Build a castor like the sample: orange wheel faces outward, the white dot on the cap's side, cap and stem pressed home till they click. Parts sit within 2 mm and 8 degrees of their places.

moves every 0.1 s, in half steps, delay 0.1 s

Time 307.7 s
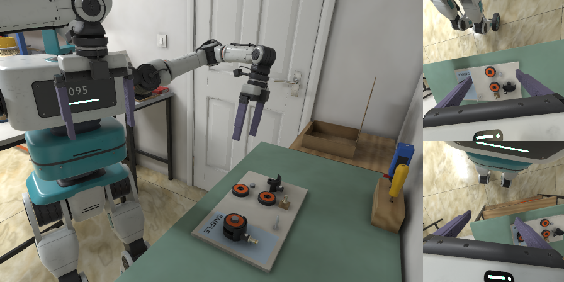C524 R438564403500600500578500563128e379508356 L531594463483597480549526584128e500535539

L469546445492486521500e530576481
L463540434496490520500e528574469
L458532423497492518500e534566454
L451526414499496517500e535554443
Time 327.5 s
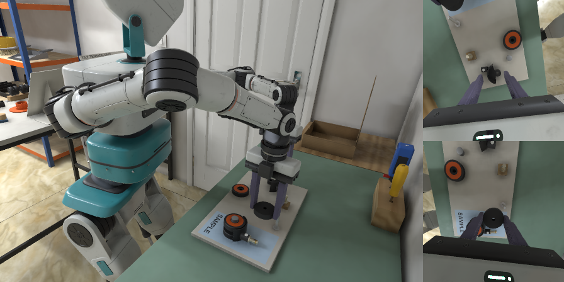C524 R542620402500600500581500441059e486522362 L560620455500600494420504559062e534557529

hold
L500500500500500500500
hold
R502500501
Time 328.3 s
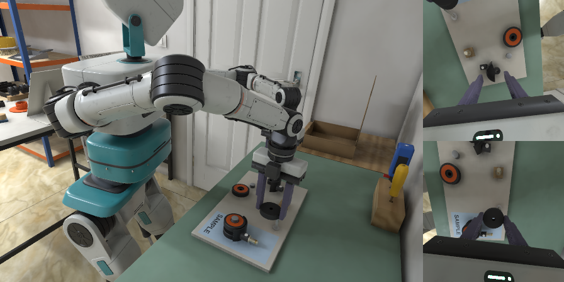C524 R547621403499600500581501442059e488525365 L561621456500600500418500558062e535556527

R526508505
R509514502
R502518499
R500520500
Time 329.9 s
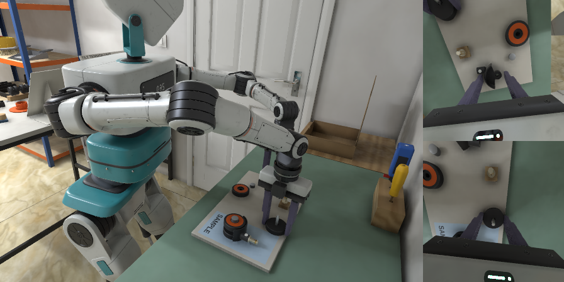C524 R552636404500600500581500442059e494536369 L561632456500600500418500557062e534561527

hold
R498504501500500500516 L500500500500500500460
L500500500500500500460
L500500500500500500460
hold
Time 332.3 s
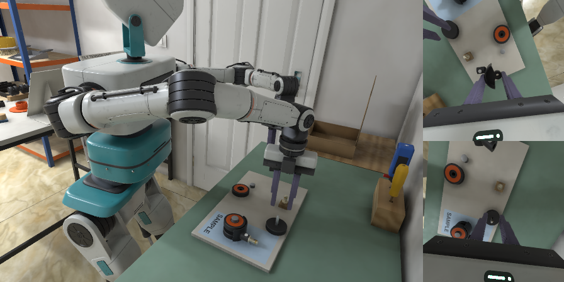C524 R555620410500600500595500469035e494532372 L560614459500599490436508577046e533555536

R512502526500462500500 L496490516487534500500
R512500526500464500500 L499488517487534500500
R512500526500464500500 L498486515487536498500
R512502526499462498500 L496488516487536498500
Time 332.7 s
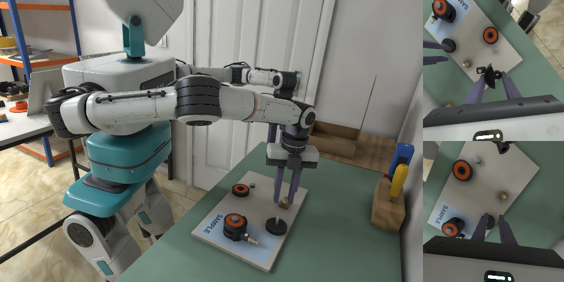C524 R558620416500600500600500498030e496535377 L560611463497598480459517590046e530556544

R512502526499462498500 L494488516487534498500
R512500526500462500500 L497488518487534498500
R512500526500464500500 L497488518489536499500e488496522
R512502526502464499500 L496488516489536499500
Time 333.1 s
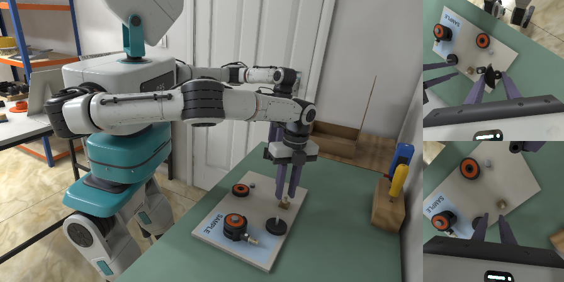C524 R560620421500600500596500527030e498538382 L559608467493596471485527595046e527557550

R512502526502462499500 L496488516487534498500
R512504526500464500500 L494488516487534498500
R511506524500468500500 L495488518489532499500
R507512517500474500500 L498492513492524500500
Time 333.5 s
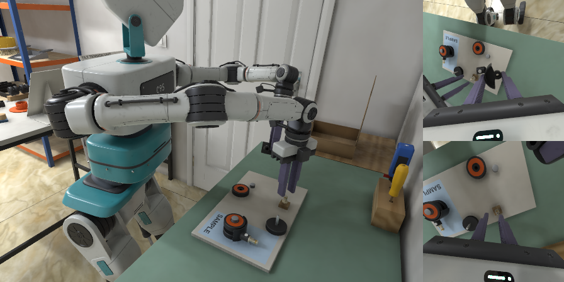C524 R563621427500600500585500552030e500541388 L558606470486593465511536593046e524557554

R505518509499484498500 L498494507494516500500
R504514505499494498500
R501504502500498500500
hold
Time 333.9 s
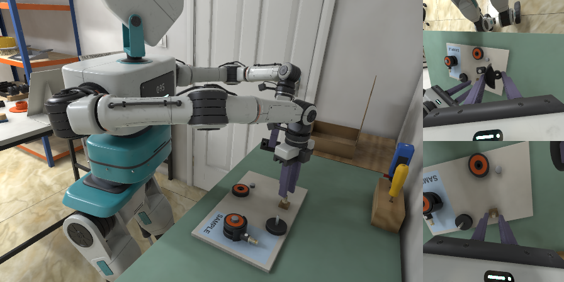C524 R564624430500600500578500563030e500544391 L558604472482591463523541589046e524558555

hold
R502512499
R502526501500502500500
R501534502
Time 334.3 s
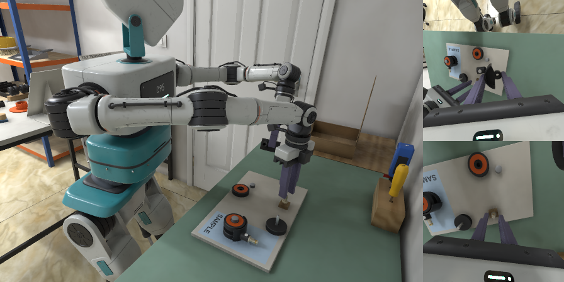C524 R564625430500600500577500563030e500544392 L558604472482591463523540589046e524558555

R500530500
R502518499
hold
R500500500
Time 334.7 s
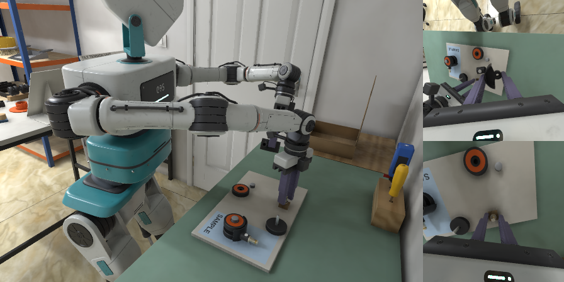C524 R564631430500600500578500563030e501548393 L558604472482591463523540589046e524558555

R498500501498500499470
hold
R500498500500500500500
hold
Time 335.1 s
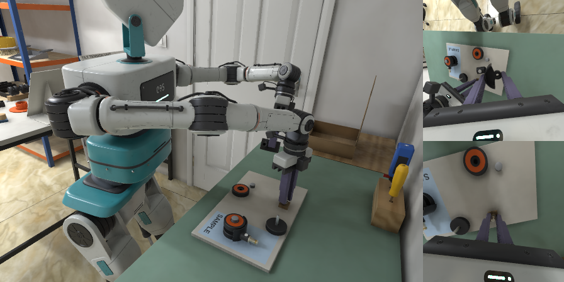C524 R564631430500600499578500563010e501548393 L558604472482591463523540589046e524558555

hold
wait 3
R500490500
R500474500e498478501
R499450498
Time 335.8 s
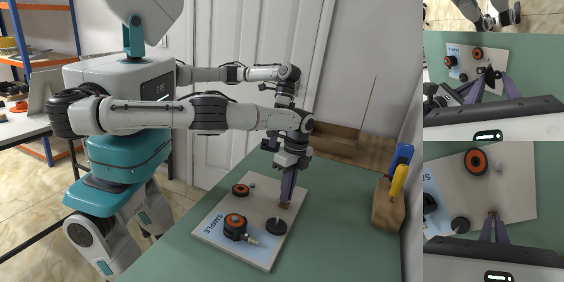C524 R564629430500600500578500563009e501547393 L558604472482591463523540589046e524558555

R495432497503500497500
R479428494510500493500
R463436488517500488500 L499500496499502498500
R449450482525500484500 L492502481496504499500
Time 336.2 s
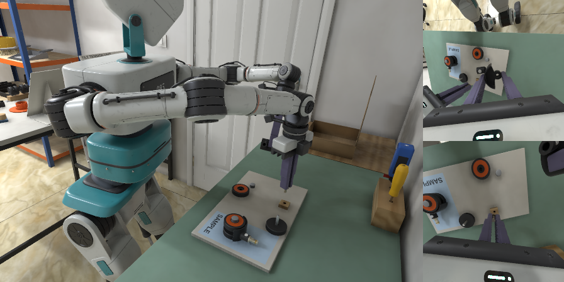C524 R561615429505600505578493563009e499537386 L558605472482591463523541589046e524558555

R440460481528500481500 L485504463492508502500
R436464482532498480500 L476508434487514504500
R434462482532498480500 L467510410479520506500
R434462480532500480500 L461510399475522507500
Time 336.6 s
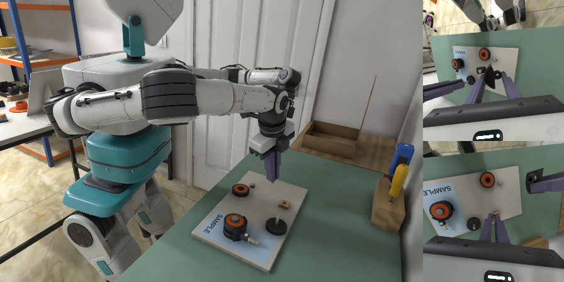C524 R548606425520595525574468559009e486528358 L554606461477588458529548583046e526560551

R435460480532500480500e401506400 L460512395475522506500e519526451
R435460480531498478500 L458512396475522506500
R435460480529498479500 L461510399476522505500
R445470485526500484500 L466508416478518504500
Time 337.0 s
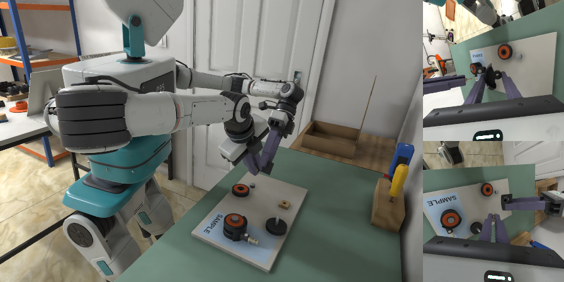C524 R534597420536581546566444549009e464529336 L544608439464577448539564566046e530566539

R461484495523500487500 L475506439484512503500
R481500508514498492500 L488504466490506503500
R500512513505498496500
R505514511
